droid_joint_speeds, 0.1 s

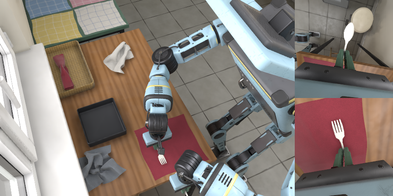R joints 97 11 -80 78 68 -91 -24, 531 -13 16, 0 1 -100, 100 -1 0, 6. L joints 107 40 -84 100 78 -95 -31, 519 215 83, -1 10 -100, 100 0 -1, 6. Torso joints 378. Base. Camera 771 449 1148, -22 -52 -83, -92 39 0

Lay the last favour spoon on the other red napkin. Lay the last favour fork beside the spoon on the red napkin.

[-0.01, -0.01, 0.04, -0.07, 0.07, 0.00, -0.07, 0.80, 0.00, 0.00, 0.00, 0.00, 0.00, 0.00, 0.00, 0.95, 0.000, 0.000, 0.000, 0.00]
